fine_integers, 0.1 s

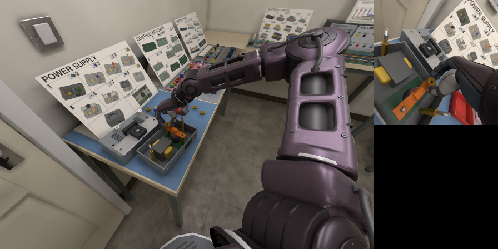R 494 -178 92, 0 -1 -100, 73 68 0, 24, tips 13 21 105, 20 58 105, 5 58 105, -9 34 52, -18 33 46. Base. Head -31 46. Camera 120 -44 482, 60 -36 -72, -51 -86 0
49373,-17843,9212,12591,28769,-94,2436,1272,2086,10470,2048,5785,10517,550,5777,10502,-862,3410,5224,-1838,3331,4636,0,0,0,-5375,7979

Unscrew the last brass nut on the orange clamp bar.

49293,-17727,9276,16876,26607,-74,2452,1291,2133,10463,2056,5850,10498,549,5849,10494,-863,3455,5341,-1800,3284,4762,-2,-7,-4,-5368,7980
